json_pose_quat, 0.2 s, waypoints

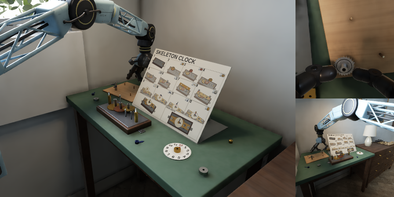R 970 61 56, -1 -1 -100, 28 96 -1, 26, tips 0 -26 158, 30 125 157, 0 23 160, -30 124 157. Base. Camera 19 -659 494, 74 54 -40, 59 -80 0
{"arm": {"position": [0.970, 0.061, 0.056], "rotation": [0.004, -0.140, -0.990, 0.005], "gripper": 0.026, "thumb": [0.000, -0.026, 0.158], "index": [0.030, 0.125, 0.157], "middle": [0.000, 0.023, 0.160], "ring": [-0.030, 0.124, 0.157]}, "base": [0.000, 0.000, 0.000]}

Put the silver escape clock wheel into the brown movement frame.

{"arm": {"position": [0.971, 0.061, 0.051], "thumb": [0.000, -0.025, 0.158]}}
